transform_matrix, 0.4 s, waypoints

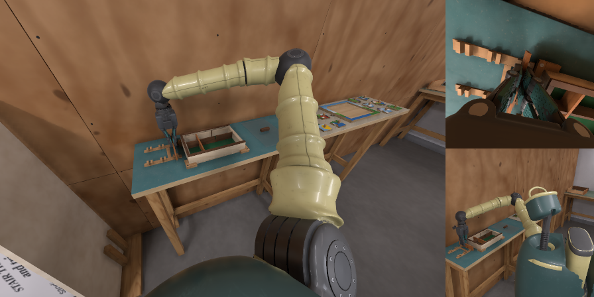R 685 -314 40, 0 1 -100, -40 -92 0, 5. Camera 110 -63 457, 54 -57 -62, -72 -69 0
matrix: 0.916 -0.402 -0.005 0.685 -0.402 -0.916 0.006 -0.314 -0.007 -0.003 -1.000 0.040; gripper: 0.005

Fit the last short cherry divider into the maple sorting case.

matrix: 0.924 -0.382 -0.005 0.678 -0.382 -0.924 0.006 -0.324 -0.007 -0.003 -1.000 0.107; gripper: 0.000
